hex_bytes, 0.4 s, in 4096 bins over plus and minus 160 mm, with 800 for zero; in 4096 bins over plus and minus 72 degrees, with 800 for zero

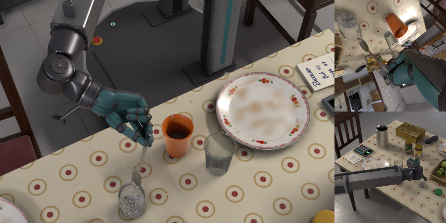R -48 999 601, 61 6 -79, 62 59 52, 0, tips 15 43 121, 22 58 122, 6 52 123, -8 29 64, -17 31 57. Camera 1243, 0 83 56, 100 0 0

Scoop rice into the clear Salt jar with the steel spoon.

45FB3D6517BD7C279FFFF800800800800800800800800800800800800800800800
